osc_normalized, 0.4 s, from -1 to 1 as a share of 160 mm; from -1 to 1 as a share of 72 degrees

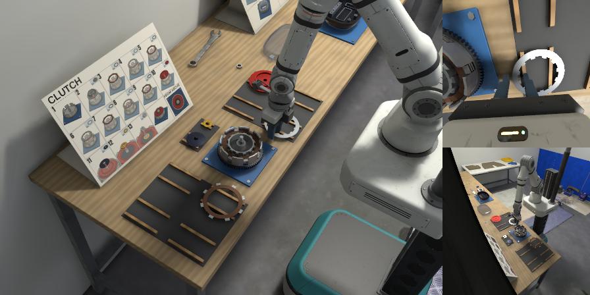R 430 109 21, 1 0 -100, -5 -100 0, 30. Base. Camera 42 1013 1118, 34 -53 -77, -83 -56 2

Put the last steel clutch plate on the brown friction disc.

[-0.004, -0.006, 0.000, 0.004, -0.004, 0.000, 1.00, 0.000, 0.000, 0.000]
